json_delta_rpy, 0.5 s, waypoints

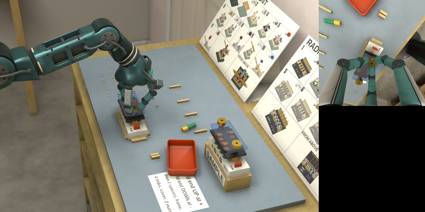R 505 -168 944, 0 0 -100, -87 50 0, 18, tips 0 -18 152, 14 8 151, -15 9 152. Base. Camera -174 -954 1737, 56 57 -61, 72 -69 2

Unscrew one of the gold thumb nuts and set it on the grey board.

{"arm": {"position": {"x": 0.0, "y": -0.1, "z": -2.5}, "rotation": {"roll": 0.0, "pitch": 0.0, "yaw": -0.5}, "thumb": {"thumb_x": 0.0, "thumb_y": -1.1, "thumb_z": 0.4}, "index": {"index_x": 0.9, "index_y": 0.0, "index_z": 0.2}, "middle": {"middle_x": -1.2, "middle_y": 0.1, "middle_z": 0.2}}}
